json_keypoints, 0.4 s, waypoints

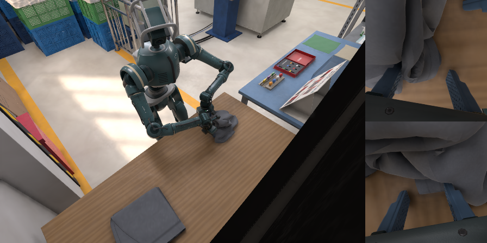R 448 17 815, 1 32 -95, 100 -3 0, 53. L 340 87 819, 1 1 -100, -40 -92 -1, 64. Base. Camera 938 -690 1945, -47 44 -76, 72 69 -5
{"right": {"points": [446.3, -21.7, 928.2, 411.1, 17.9, 814.6, 484.0, 15.4, 814.5]}, "left": {"points": [338.9, 85.9, 939.1, 323.3, 48.6, 818.6, 356.5, 125.6, 819.6]}, "base": [0.0, 0.0, 0.000]}

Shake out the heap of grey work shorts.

{"right": {"points": [448.0, -19.8, 921.2, 410.0, 19.8, 808.3, 483.6, 17.6, 806.8]}, "left": {"points": [340.2, 87.8, 949.7, 323.1, 48.8, 829.9, 356.3, 125.6, 829.4]}}
